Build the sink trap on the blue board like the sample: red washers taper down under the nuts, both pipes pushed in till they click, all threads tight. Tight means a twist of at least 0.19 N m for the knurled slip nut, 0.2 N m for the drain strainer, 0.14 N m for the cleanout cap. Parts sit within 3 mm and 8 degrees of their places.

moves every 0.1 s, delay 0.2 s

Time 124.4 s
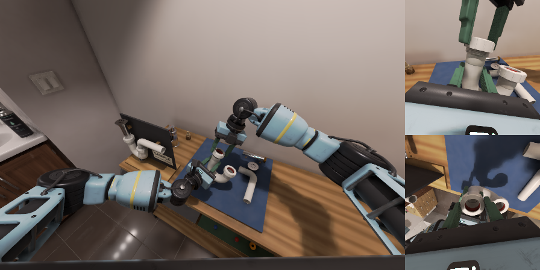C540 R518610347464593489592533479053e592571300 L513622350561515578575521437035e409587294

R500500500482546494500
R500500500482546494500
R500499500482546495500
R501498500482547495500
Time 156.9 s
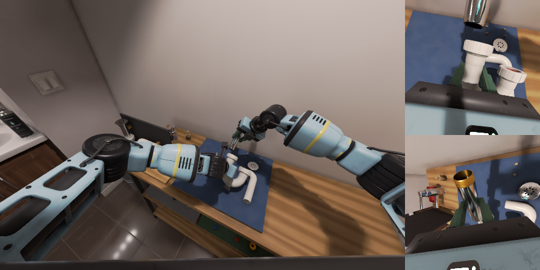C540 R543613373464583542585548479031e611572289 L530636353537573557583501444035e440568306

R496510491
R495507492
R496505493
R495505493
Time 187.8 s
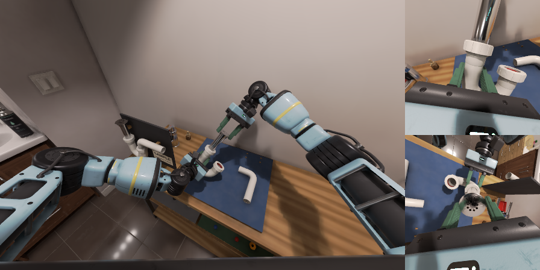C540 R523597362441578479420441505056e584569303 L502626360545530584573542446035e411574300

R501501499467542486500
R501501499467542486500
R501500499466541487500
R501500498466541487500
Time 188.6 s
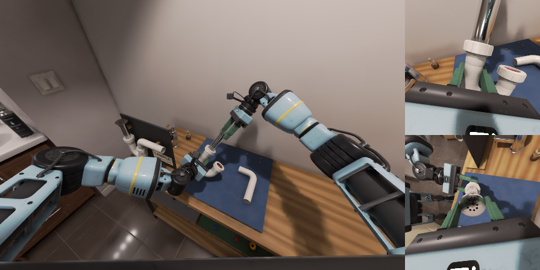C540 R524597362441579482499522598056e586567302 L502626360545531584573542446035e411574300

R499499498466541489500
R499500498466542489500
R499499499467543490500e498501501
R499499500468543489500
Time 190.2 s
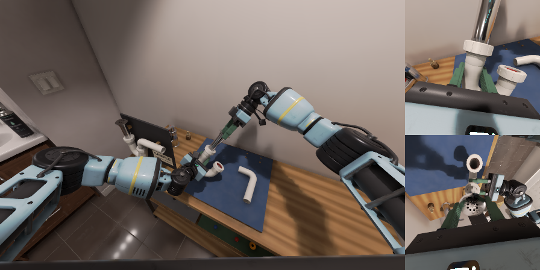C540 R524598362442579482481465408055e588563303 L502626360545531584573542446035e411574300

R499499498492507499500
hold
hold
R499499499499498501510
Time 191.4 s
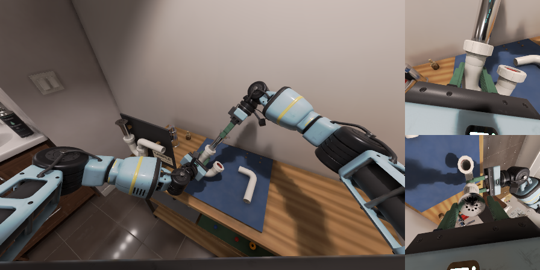C540 R523598362442579480473458413065e587562303 L502626361545531584572542446035e411574300

R500500500532458511500
R500500500532458512500
R500500500532457512500
R500500500532457512500
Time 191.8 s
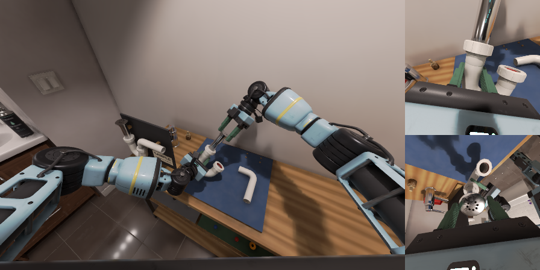C540 R523598362442579479538504408065e587563303 L502626361545531584572542446035e411574300

R499500499532458512500
R500500499532458512500
R500500500532458512500
R500500500532457512500
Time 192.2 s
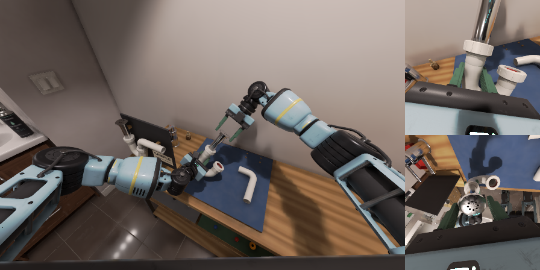C540 R523598362442578479576544452065e586565303 L502626361545531584572542446035e411574300

R500500500533457512500
R500499500532458512500
R500500500532457512500
R500501500532457512500
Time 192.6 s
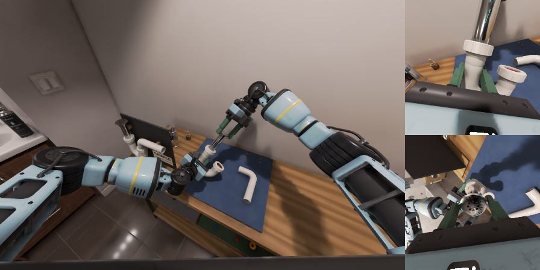C540 R523597362442578479569561539065e586566303 L502626361545531584572542446035e411574300

R500500500532458512500
R500500500532458512500
R500500500533457512500
R500500500532457512500
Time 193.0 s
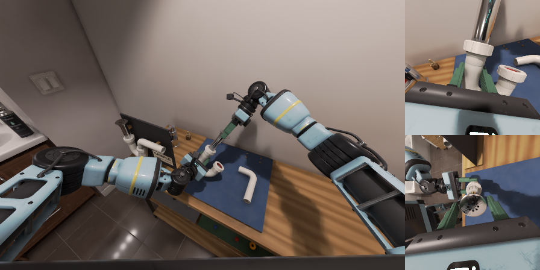C540 R523598362442578479515536592065e585567303 L502626361545531584572542446035e411574300

R500499500532457512500
R500500500532458512500
R500500499532458512500
R500500500532457511500
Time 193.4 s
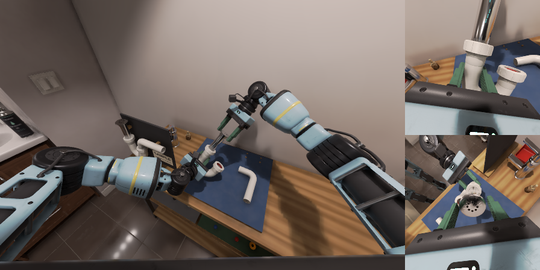C540 R523598362441578479452487587065e585568303 L502626361545531584572542446035e411574300

R500500500532457511500
R500500500532458512500
R500500500532457512500
R500500500529461511500
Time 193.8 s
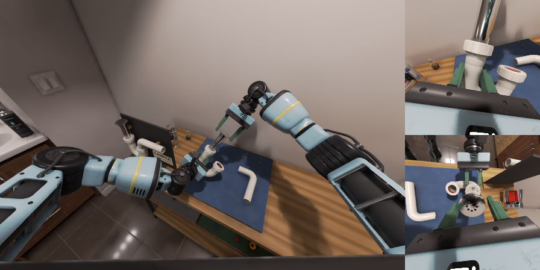C540 R523598362442579479419447525065e584568303 L502626361545531584572542446035e411574300

R499499500517477506500
R500500499506493502500
hold
hold
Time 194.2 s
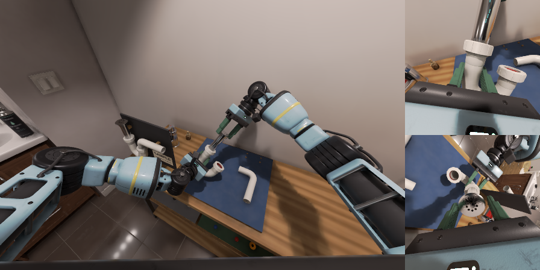C540 R523598362442579479427438471065e584569303 L502626361545531584572542446035e411574300

R500500500500500500460
R499500500500500500460
R499500500500500500460
R499499500500500500490
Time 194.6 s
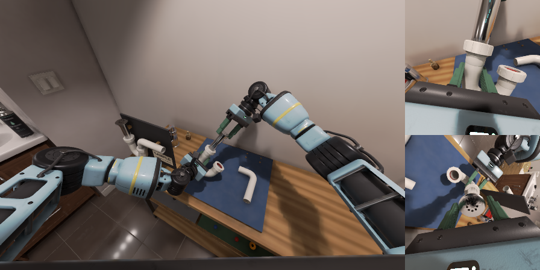C540 R523598362441578480427438470064e584569303 L502626361545531584572542446035e411574300

R500500500497504499490
R500500500485519495490
R500500500474534491500
R500500500470540489500
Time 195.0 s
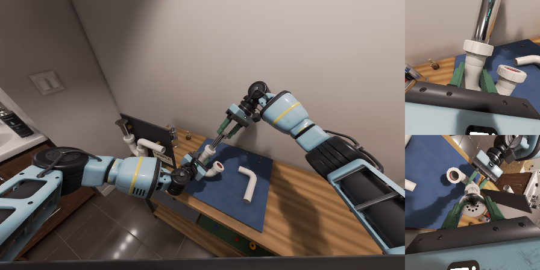C540 R523598362442579479425438477055e584569303 L502626361545531584573542446035e411574300

R500500500469540488500
R500500499468541487500
R501501499468541487500
R501501499468540487500
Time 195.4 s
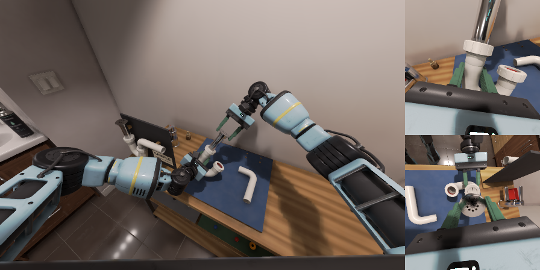C540 R523597362440578480425456549055e585569303 L502626361545531584573541446035e411574300

R501501498468540487500
R501500498467539488500
R500500498467539488500
R500499498467540488500
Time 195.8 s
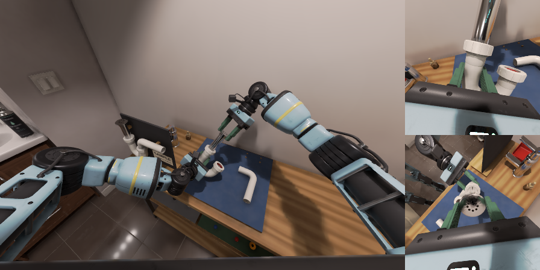C540 R523598362441579482470499595055e586568302 L502626360545531584573541446035e411574300

R499499498467540489500
R499500498467540490500
R499499498468540490500
R499499499468541490500e498501501
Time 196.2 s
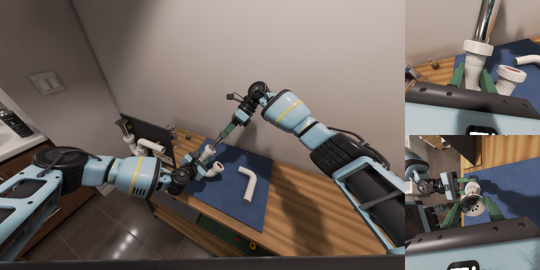C540 R523598362442579481532544584055e586567303 L502626360545531584572542446035e411573300

R499500499468541490500
R499500499468541489500
R499499499468541489500
R500500499469541489500
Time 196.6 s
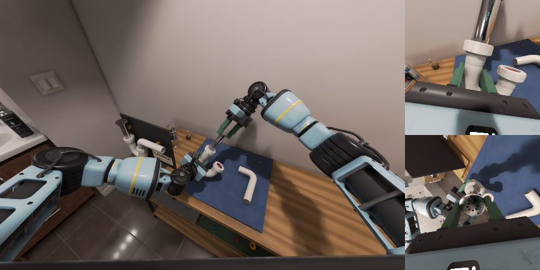C540 R523598362442579480575562522055e586566303 L502626360545530584572542446035e411574300

R500501499470539489500
R500501500476531490500
R500501499483522492500
R500500499490511495500
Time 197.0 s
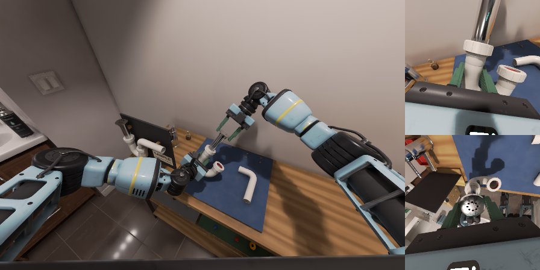C540 R523598362440578480575545451055e587566303 L502626360546530584573541445035e411574300

hold
hold
R501501499498500498500
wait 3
R500500498
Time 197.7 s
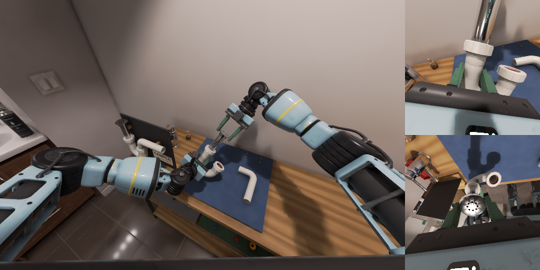C540 R523598362440578481568536436055e587565303 L502626360546531583573541445035e411574300

hold
hold
R500501499498500498510
hold
R500500499
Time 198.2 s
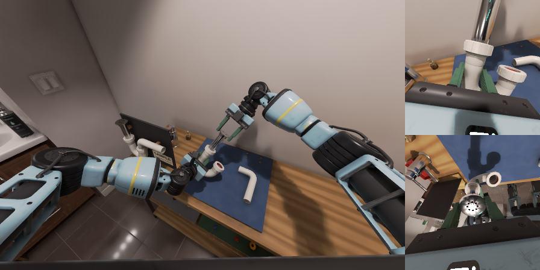C540 R523598362441578481568536436055e587565303 L502626360546531583573541445035e411574300

hold
hold
R504494501
R511485504
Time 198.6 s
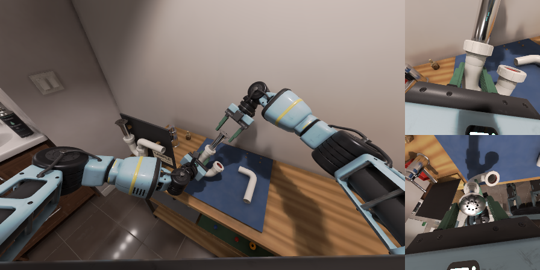C540 R523598362442579480568534435065e587565303 L502626361545531584572543446035e411574300

R518483504503500497500 L501500499498500497500
R523489502508500492500 L502500497495501493500
R527504495512500487500 L502502494492501490500
R529520488515500482500 L503503491489502488500
